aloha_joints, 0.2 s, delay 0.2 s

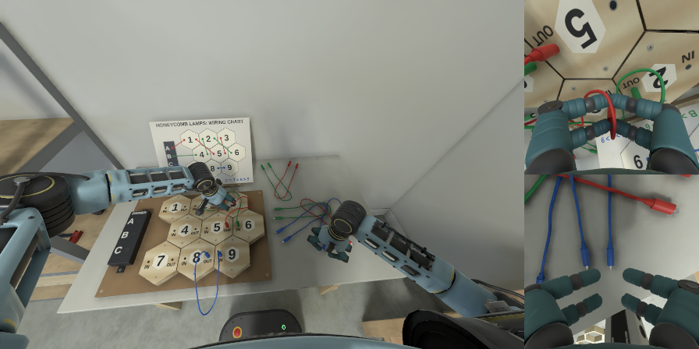R joints -2 50 -28 123 43 -92 169, 328 -247 39, -2 1 -100, -60 -80 0, 24, tips 19 -20 109, 19 20 109, -19 20 109, -19 -20 109. L joints 84 32 -113 87 -104 53 123, 532 125 68, 21 -9 -97, 49 87 3, 0, tips 19 4 110, 19 -6 111, -19 -9 109, -19 8 109. Torso joints 773. Base. Head -5 48. Camera 132 -8 671, 67 -6 -74, -9 -100 0
[1.460, 0.554, -1.976, 1.520, -1.816, 0.919, 2.145, 0.00, 0.019, 0.004, 0.110, 0.019, -0.006, 0.111, -0.019, -0.009, 0.109, -0.019, 0.008, 0.109, -0.032, 0.872, -0.481, 2.142, 0.746, -1.598, 2.947, 0.21, 0.019, -0.020, 0.109, 0.019, 0.020, 0.109, -0.019, 0.020, 0.109, -0.019, -0.020, 0.109, 0.773, 0.000, 0.000, 0.000, -0.087, 0.837]

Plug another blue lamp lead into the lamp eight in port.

[1.435, 0.539, -1.983, 1.489, -1.825, 0.897, 2.140, 0.00, 0.019, -0.003, 0.105, 0.019, 0.003, 0.103, -0.019, -0.001, 0.104, -0.019, 0.001, 0.104, -0.129, 0.714, -0.428, 2.018, 0.577, -1.551, 2.813, 0.12, 0.019, -0.015, 0.109, 0.019, 0.015, 0.109, -0.019, 0.015, 0.109, -0.019, -0.015, 0.109, 0.773, 0.000, 0.000, 0.000, -0.087, 0.837]
